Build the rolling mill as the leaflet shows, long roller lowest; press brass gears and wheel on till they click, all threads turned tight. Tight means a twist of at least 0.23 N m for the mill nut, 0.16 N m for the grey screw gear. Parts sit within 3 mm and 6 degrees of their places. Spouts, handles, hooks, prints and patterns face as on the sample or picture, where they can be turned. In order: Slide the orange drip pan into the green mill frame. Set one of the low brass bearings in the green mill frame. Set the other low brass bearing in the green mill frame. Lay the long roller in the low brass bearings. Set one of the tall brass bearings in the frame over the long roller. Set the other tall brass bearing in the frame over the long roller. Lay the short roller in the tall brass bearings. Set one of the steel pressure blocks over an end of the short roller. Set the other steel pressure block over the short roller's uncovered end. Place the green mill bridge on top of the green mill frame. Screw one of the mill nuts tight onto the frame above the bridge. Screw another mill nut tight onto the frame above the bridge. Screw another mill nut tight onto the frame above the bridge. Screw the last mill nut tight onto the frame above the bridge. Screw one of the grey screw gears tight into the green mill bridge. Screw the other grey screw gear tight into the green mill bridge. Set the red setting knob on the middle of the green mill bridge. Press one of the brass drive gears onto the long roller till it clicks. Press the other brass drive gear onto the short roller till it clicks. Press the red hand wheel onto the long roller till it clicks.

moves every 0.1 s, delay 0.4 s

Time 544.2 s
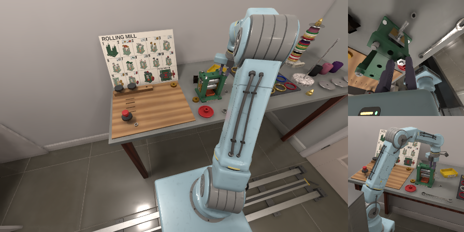C550 R569601401500600500595500468025e547529325

R495500504500447500500
R495500503499445500500
R495500502499446499500
R495500501500453499500
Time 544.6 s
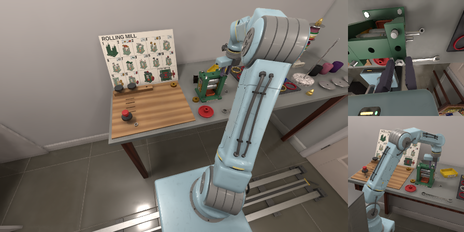C550 R569601403500600501589500546025e552530325

R497500498500475500500
R499500496500493500475
hold
hold
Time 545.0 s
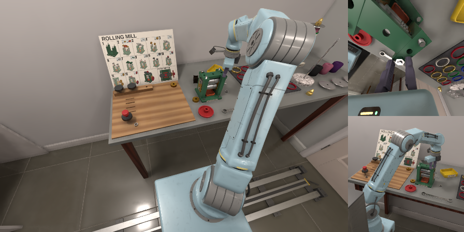C550 R567601405500600500526500596025e555531326

hold
hold
hold
R501500500500508500500
